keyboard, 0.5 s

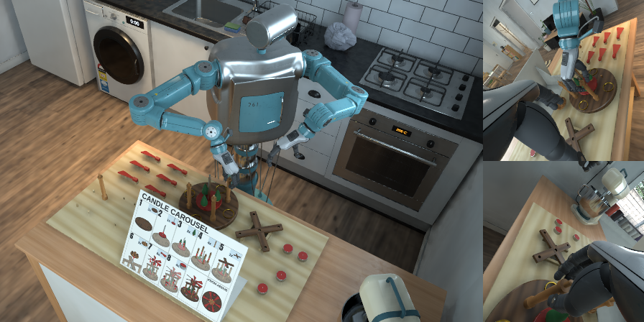R 46 1217 1106, 0 100 0, 60 0 -80, 23, tips 15 28 125, 24 66 126, 6 66 125. L 240 1083 1112, 0 100 0, 93 0 36, 96, tips 15 12 123, 21 -106 124, 4 -106 125. Base. Camera 2264, 5 70 71, 100 -8 0

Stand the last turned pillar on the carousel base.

R> a38 r72 s7 e7
